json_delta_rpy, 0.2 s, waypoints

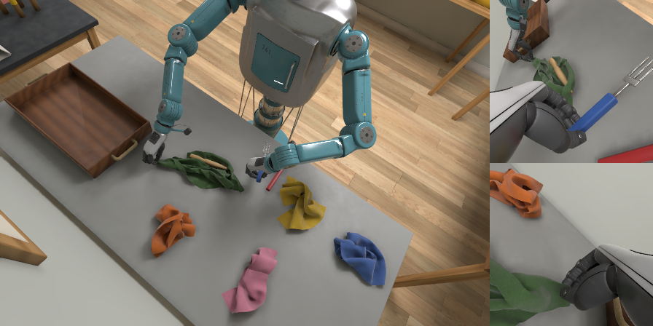R 684 -146 829, 14 0 -99, 99 0 14, 0, tips 16 42 123, 21 56 124, 5 57 124. L 492 219 877, -10 19 -98, -34 92 22, 13, tips 16 -31 124, 22 -58 125, 5 -58 125. Base. Camera 949 357 1792, -44 -20 -87, -60 79 12

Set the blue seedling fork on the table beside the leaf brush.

{"right": {"position": {"x": 0.0, "y": 0.3, "z": 0.2}, "grip": 0.01, "thumb": {"thumb_x": 0.1, "thumb_y": 5.4, "thumb_z": -2.2}, "index": {"index_x": -0.3, "index_y": -4.8, "index_z": -1.8}, "middle": {"middle_x": 0.0, "middle_y": -0.8, "middle_z": -0.4}}, "left": {"position": {"x": -7.4, "y": 0.1, "z": -10.2}, "rotation": {"roll": -3.9, "pitch": -1.3, "yaw": -7.5}, "grip": 0.00, "thumb": {"thumb_x": 2.6, "thumb_y": -19.2, "thumb_z": -6.1}, "index": {"index_x": -0.8, "index_y": 10.4, "index_z": -4.0}, "middle": {"middle_x": -0.8, "middle_y": 6.7, "middle_z": -2.7}}, "base": {"forward": 0.0, "left": -0.6, "turn_left": 0.0}}
